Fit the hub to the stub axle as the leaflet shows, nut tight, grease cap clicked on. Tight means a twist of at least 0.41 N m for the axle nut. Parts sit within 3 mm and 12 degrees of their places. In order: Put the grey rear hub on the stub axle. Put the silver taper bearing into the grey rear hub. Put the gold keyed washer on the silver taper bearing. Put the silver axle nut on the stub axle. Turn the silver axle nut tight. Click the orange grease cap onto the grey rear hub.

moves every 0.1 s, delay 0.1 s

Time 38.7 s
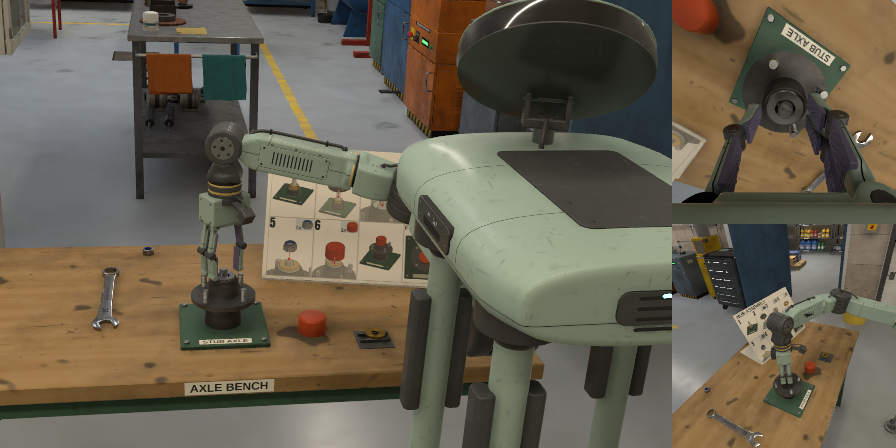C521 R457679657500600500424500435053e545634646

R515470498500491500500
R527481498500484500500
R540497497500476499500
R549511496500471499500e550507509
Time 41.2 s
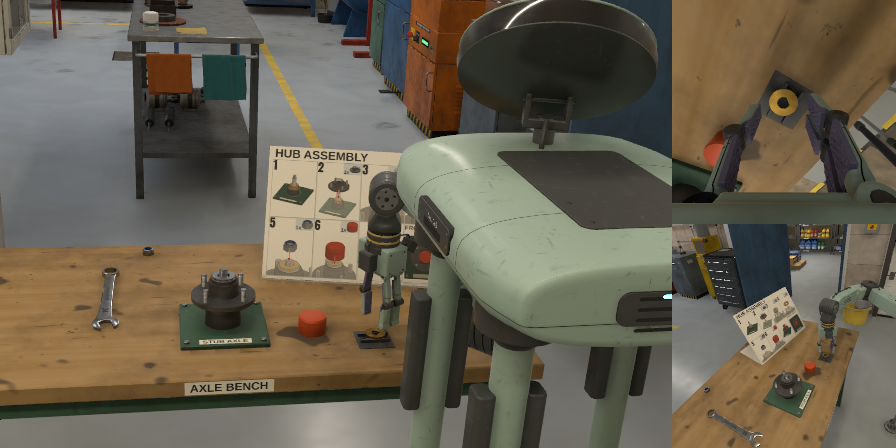C521 R532700651500600500565500424053e621650637

R500516499
R500510500
hold
hold
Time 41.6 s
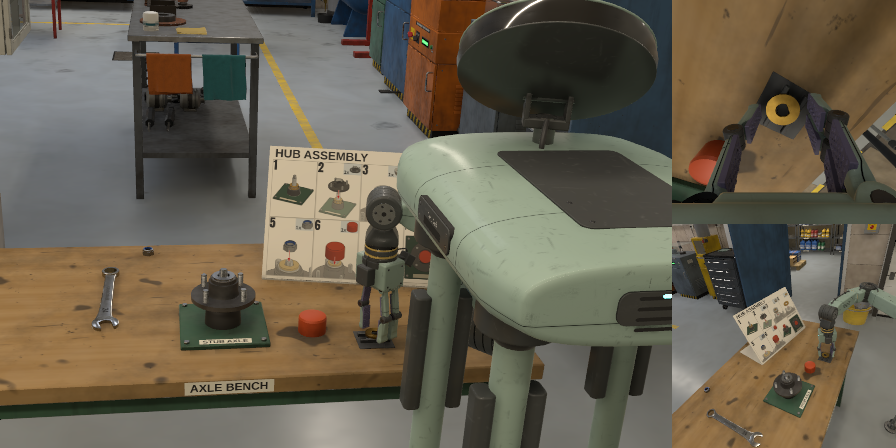C521 R532706651501600499565499424053e621652638

R500500500
hold
R500500500500500500480
hold
hold
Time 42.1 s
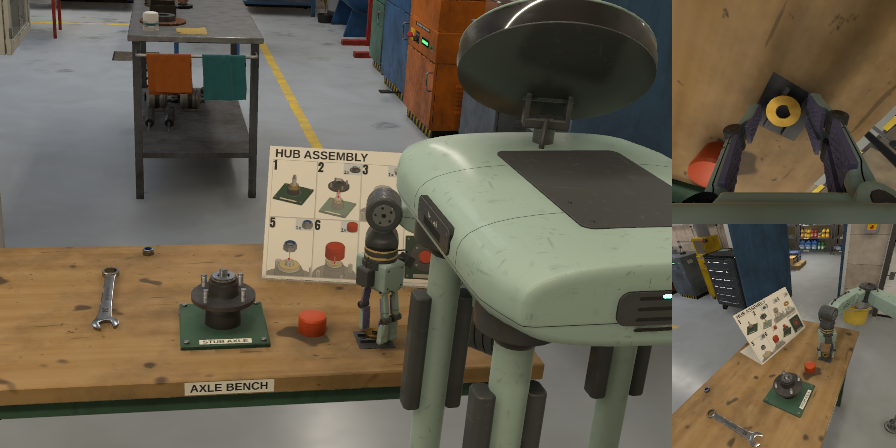C521 R532707651501600500565499424049e621652637

hold
hold
hold
R500501500500500500492
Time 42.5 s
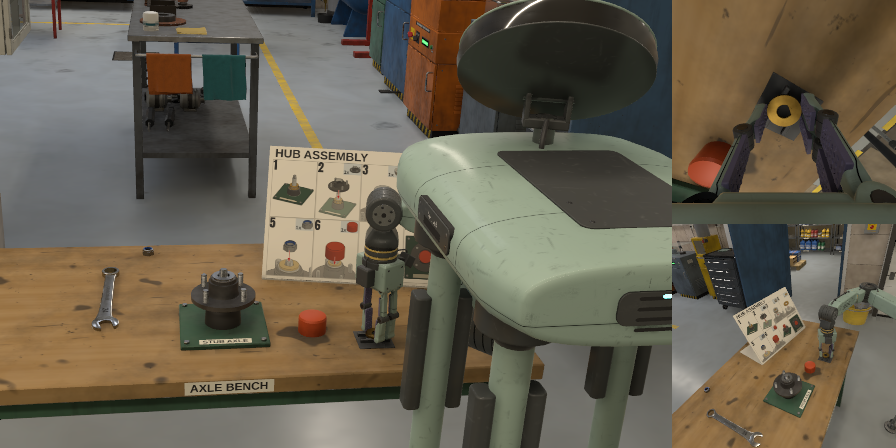C521 R532706651501600500565499424038e621652638

hold
hold
hold
hold
R500494500
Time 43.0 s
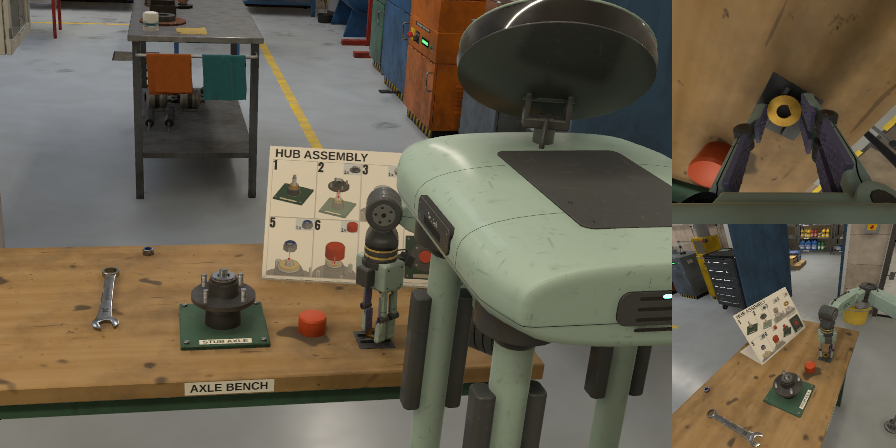C521 R532706651501600500565499424038e621652638

R499486500
R494475501500502500500
R487468501500504500500
R475466502500508500500e474477513
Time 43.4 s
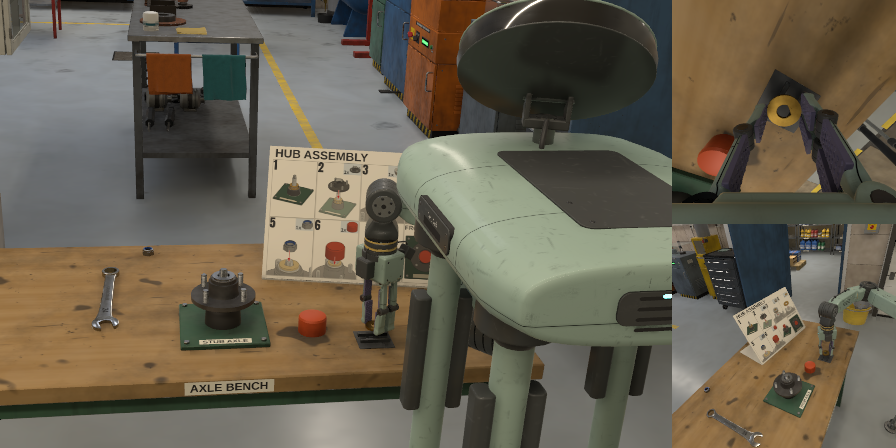C521 R530699651500600500563499422038e618648639

R463467504500512500500e463475517
R452472504500515500500e454478519
R445476505501518500500e447479518
R442478505501519500500e444478514
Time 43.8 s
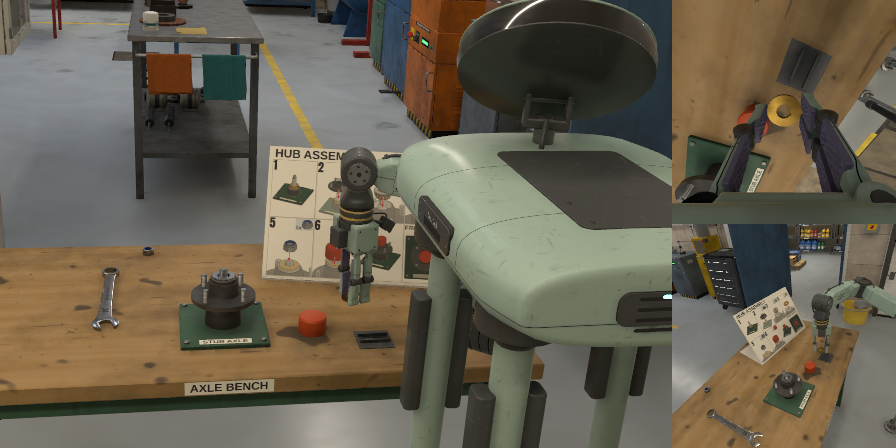C521 R516687652501600499550499414038e605640645

R443478505501519501500e445480509
R443478506501519501500e445482505
R443478506501519501500e444484502
R442478505501518501500e442486498
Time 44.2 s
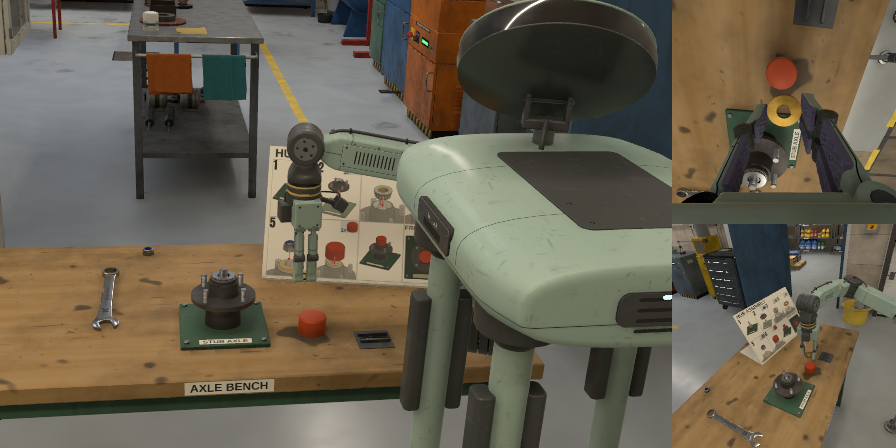C521 R491677654501600499524499403038e580631649

R443480505501518501500e443485493
R447486506501518501500
R453493506501516501500
R466506504501511501500
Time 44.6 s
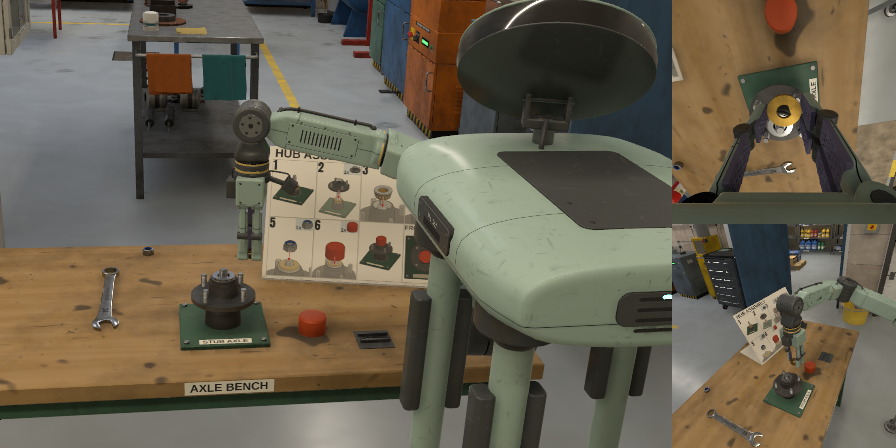C521 R467668655501600499497499400038e555625646

R479517503501507500500
R490520503
R497517502e501504501
Re504501502
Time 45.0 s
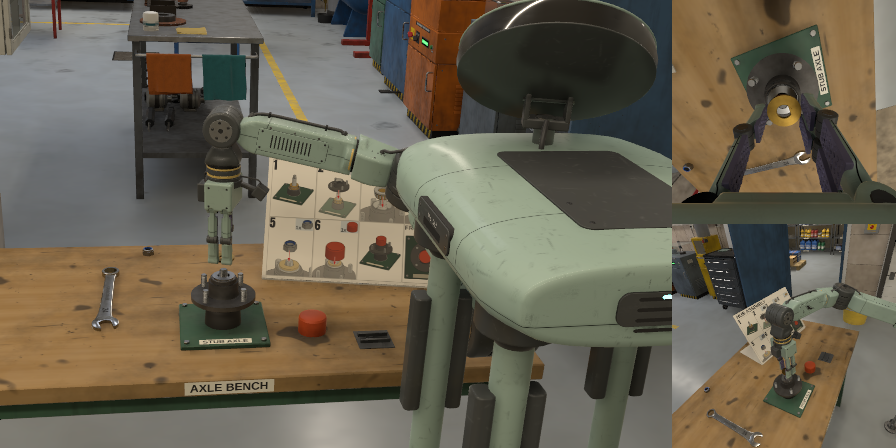C521 R456673656501600500485500401038e544628644

R501503500
R501501500500501500500
hold
hold
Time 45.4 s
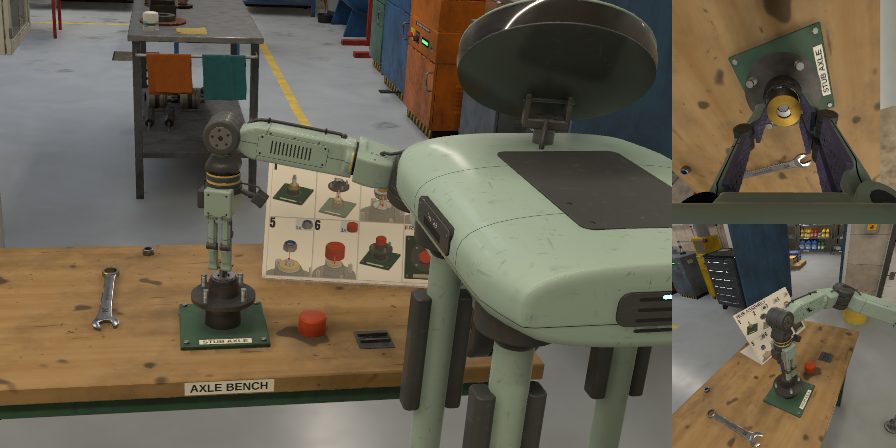C521 R457676656500600500485500401038e545628644

R500501501500499501500
R500503502
R500506501
R500507500
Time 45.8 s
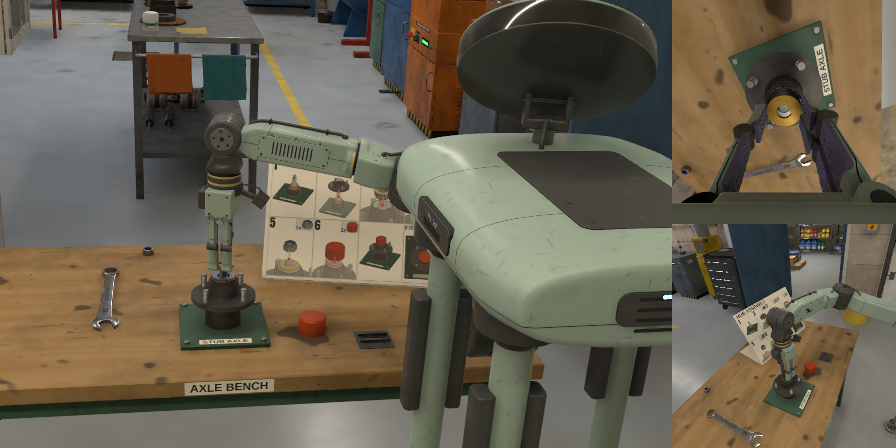C521 R457676656500600500485500401038e545629644

R500507500
R500506500
R500506500
R500506501
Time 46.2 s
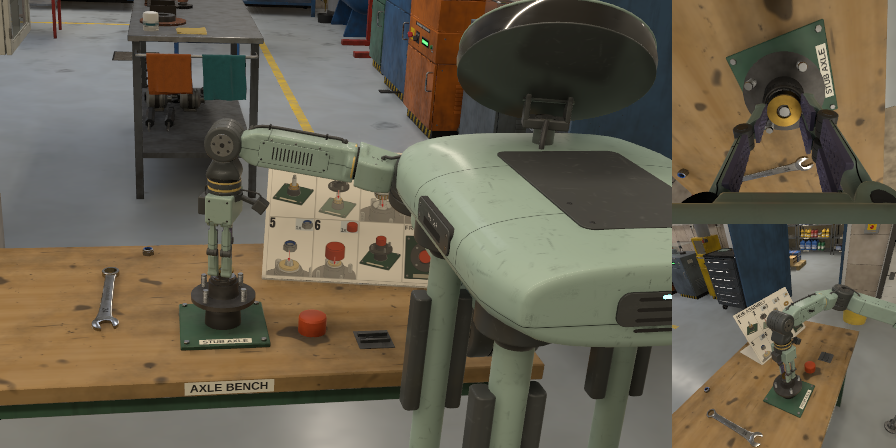C521 R457679656500600500485500401038e546630645

R500504501
R500503500
hold
hold
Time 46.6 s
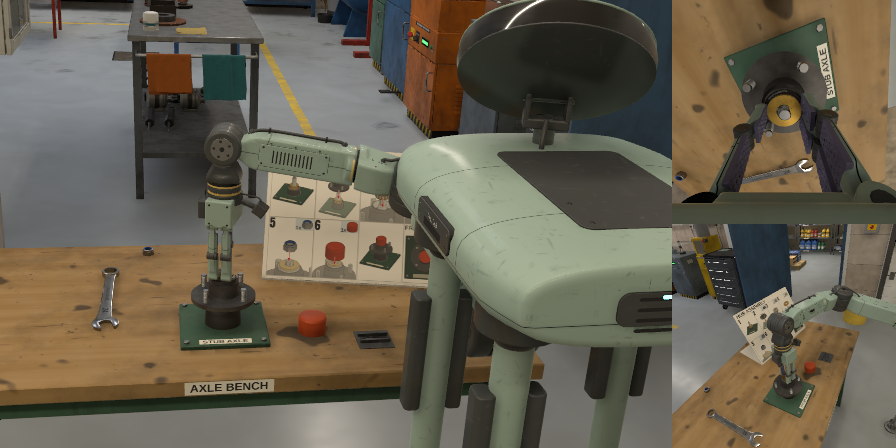C521 R457681656500600500485500401038e546631645

R500501500500500500512
hold
hold
hold
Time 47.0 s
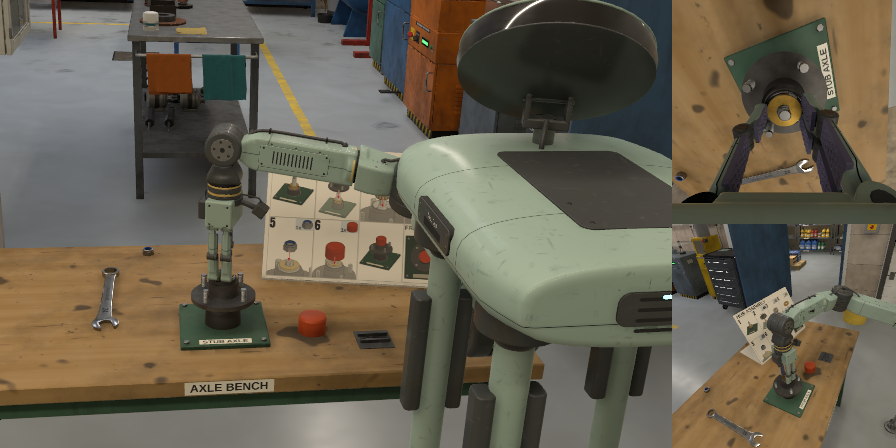C521 R457681656500600500485500401041e546632645

hold
hold
hold
hold
R500494500
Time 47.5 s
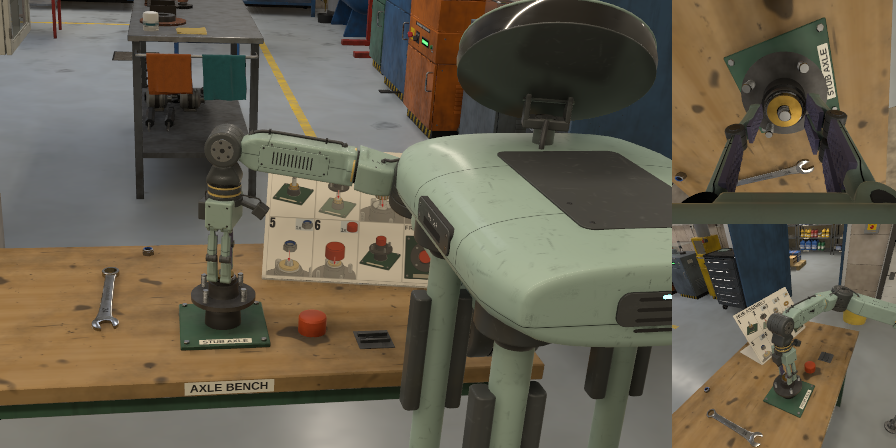C521 R457681656500600500485500401050e546632645

R500488500
R500481500
R500478500
R500479500
